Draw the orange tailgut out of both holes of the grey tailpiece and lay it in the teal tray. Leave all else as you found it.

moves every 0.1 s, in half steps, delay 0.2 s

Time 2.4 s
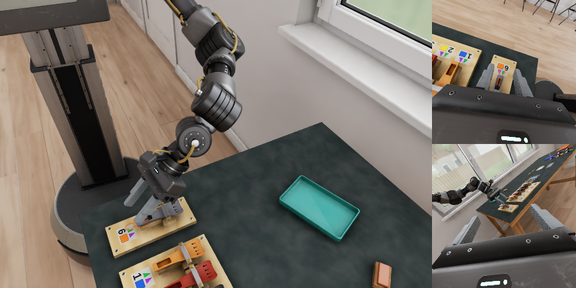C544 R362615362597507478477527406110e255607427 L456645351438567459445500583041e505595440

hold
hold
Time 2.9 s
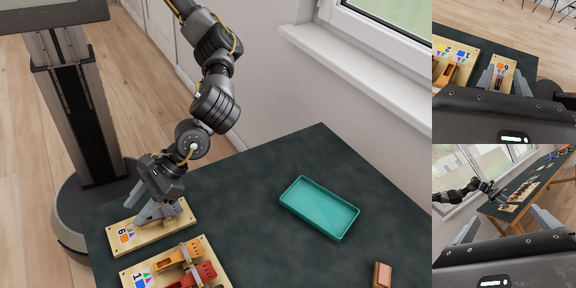C544 R362615362597507478477527406110e255607427 L456647351439568461446500584041e504595439

L482536486500500500496
L482536486
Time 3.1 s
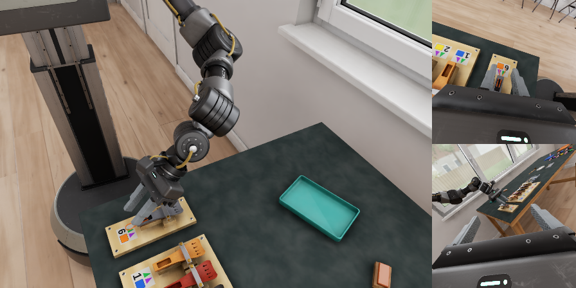C544 R362615362597507478477527406110e255607427 L455649350439568461446500584031e503595438

L488528489
L494516495
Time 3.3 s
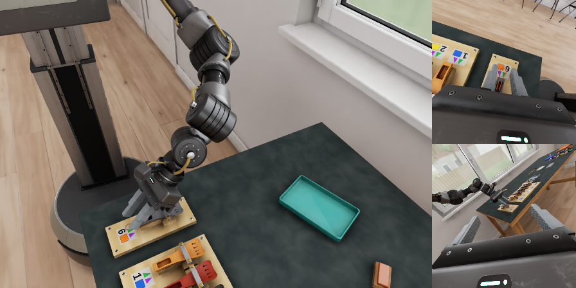C544 R362615362597507478477527406110e255607427 L453652349438568461446500584027e501596437

hold
hold
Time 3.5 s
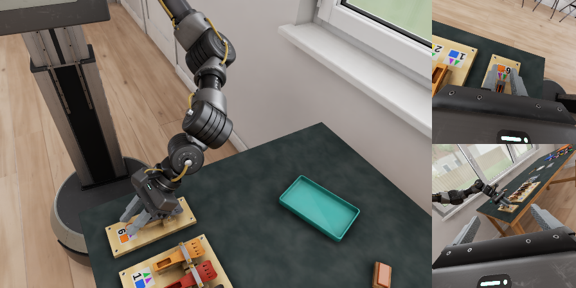C544 R362615362597507478477527406110e255607427 L452655348438568461446500584027e499597435

L500500500500500500484
hold
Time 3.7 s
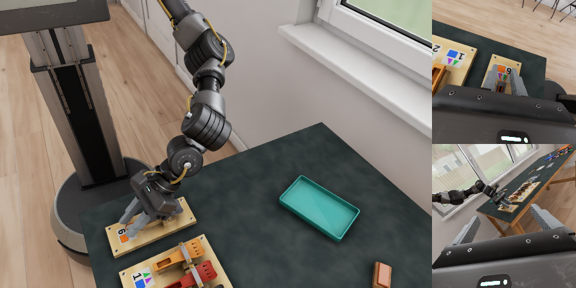C544 R362615362597507478477527406110e255607427 L452656348438568461446500584027e498597435

hold
hold
